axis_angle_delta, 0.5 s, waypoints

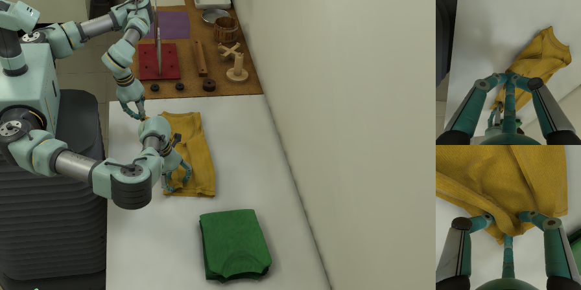R 467 -170 822, 26 -1 -97, 48 -87 13, 43, tips 0 -29 147, 26 15 147, -26 15 147. L 363 70 908, 24 0 -97, 53 84 13, 0, tips 0 6 147, 4 -7 148, -7 1 146. Base. Camera 380 -1160 1995, 15 69 -71, 99 -15 6

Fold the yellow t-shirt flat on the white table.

right position: 0.0 0.0 -0.2; rotation: 0.84 -0.53 0.12 0.1; gripper: 4.5; thumb: 0.0 -0.1 0.0; index: 0.0 0.0 0.0; middle: -0.3 0.0 0.0
left position: -1.2 0.1 -0.5; rotation: -0.09 -1.00 0.01 1.7; gripper: 5.7; thumb: 0.0 -3.6 -2.9; index: -3.9 2.9 -4.7; middle: 4.0 1.9 -4.3
base: 0.0 0.0 0.0
